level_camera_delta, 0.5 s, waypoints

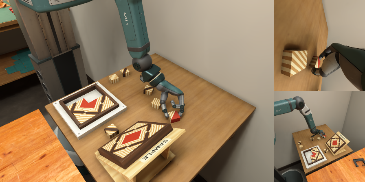R 144 553 483, 6 77 -64, 100 0 9, 21, tips 15 21 124, 15 72 125, 6 43 71. Base. Camera 575, 0 67 75, 100 0 0

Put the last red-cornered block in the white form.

R500500500509507501485t501505499i501495499m500500495 B500500500
